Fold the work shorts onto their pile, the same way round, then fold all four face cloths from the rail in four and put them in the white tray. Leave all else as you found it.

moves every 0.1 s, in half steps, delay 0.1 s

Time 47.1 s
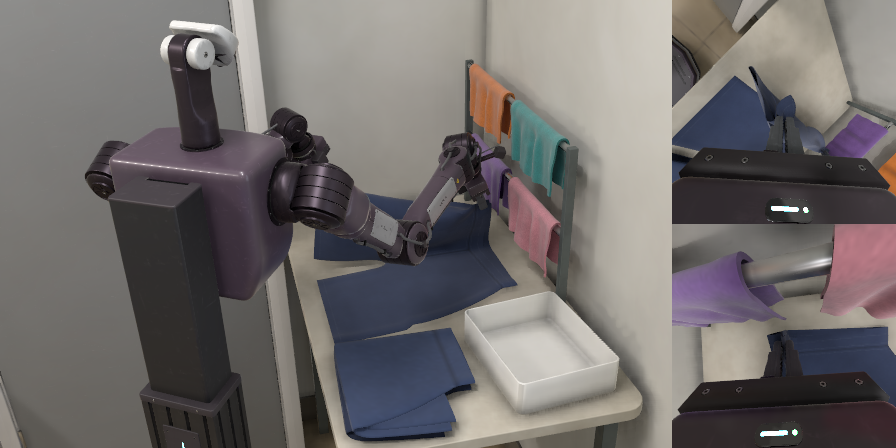C528 R578732703532589531521525406005e518702607 L478704682531589533550455574003e399716637

R500510479 L505522461499500503500
R500512479 L504524460497500504500
R502512478502500499500 L503528458496500505500
R501512477 L504530460496500505500
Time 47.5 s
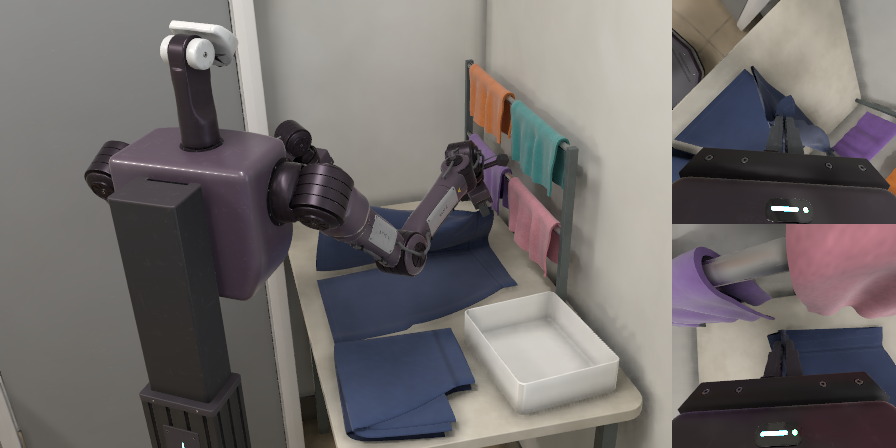C528 R578735699532589533521527406005e517706603 L479709674529590532551457575003e397718636

R501514477503498501500 L504530460496500505500
R500516479504498500500 L504530460496500505500
R500514479 L504530460496500505500
R500514479502500499500 L504530460496500505500
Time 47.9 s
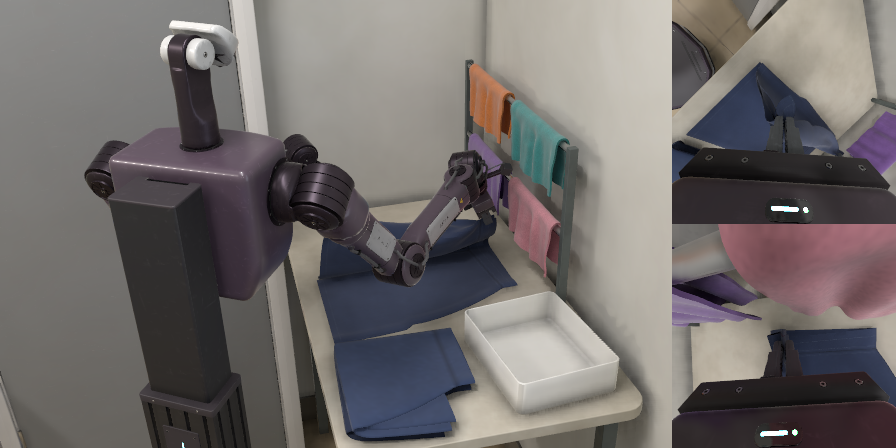C528 R579739694532588535522529407005e515709599 L481716665525592529552462576003e395719634

R500514479502500499500 L504532460494500505500
R500514479504500500500 L503532462495500507500
R500514479 L503530462495500507500
R500514479 L503530462496500505500
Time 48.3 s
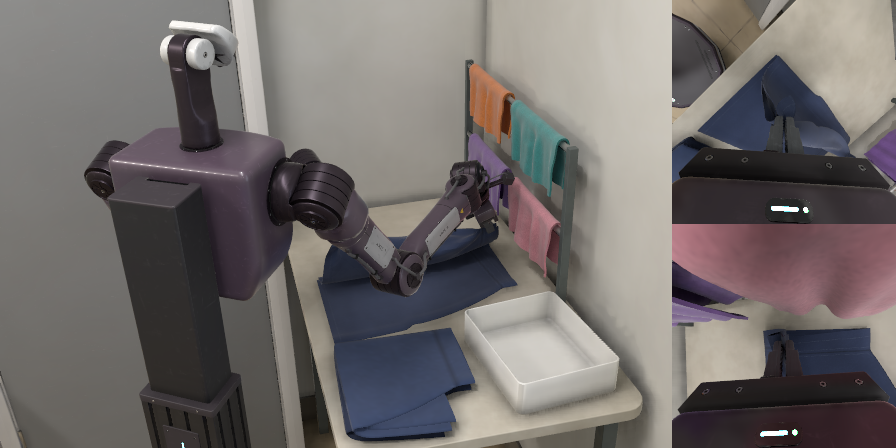C528 R580743690532587537522531408005e513712595 L482724657520594526554467578003e395720632

R501514481502500499500 L503530462496500505500
R500514482 L502530465496500505500
R500514482503500501500 L503528467496500505500
R500512482 L504528469496500505500
